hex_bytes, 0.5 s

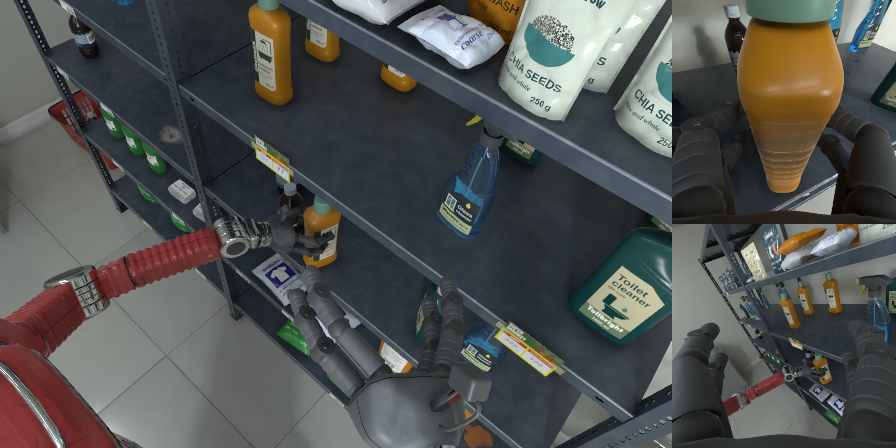R 61 423 224, -19 7 98, 92 35 15, 126, tips 18 -74 147, 18 74 147, -18 74 147, -18 -74 147. L 14 1017 719, 85 37 37, 40 0 -92, 50, tips 19 33 146, 18 -33 146, -18 -32 146, -18 34 146. Camera 1151, 4 81 59, 100 -5 0

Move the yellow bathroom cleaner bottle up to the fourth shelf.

801805804800800800000800800800800800800800800800800800800916800799800800800B93800800800800800800800800800800800800
